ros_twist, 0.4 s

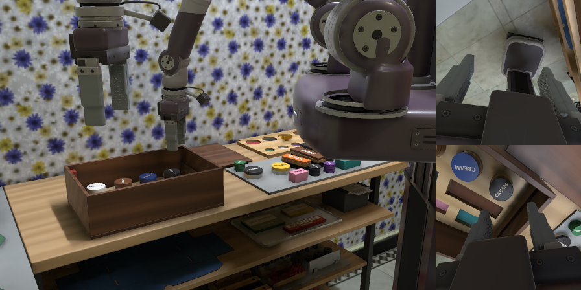R 462 -282 134, 1 0 -100, -13 -99 0, 53. L 441 216 338, 0 0 -100, 0 -100 0, 94. Camera 176 853 484, 14 -95 -29, -99 -14 -1

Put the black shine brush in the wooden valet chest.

right_twist: {linear: {x: -0.190, y: -0.140, z: 0.103}, angular: {x: 0.01, y: 0.00, z: -0.27}}
right_gripper: {position: 0.050}
left_twist: {linear: {x: -0.001, y: 0.000, z: 0.001}, angular: {x: 0.00, y: 0.00, z: 0.00}}
left_gripper: {position: 0.094}
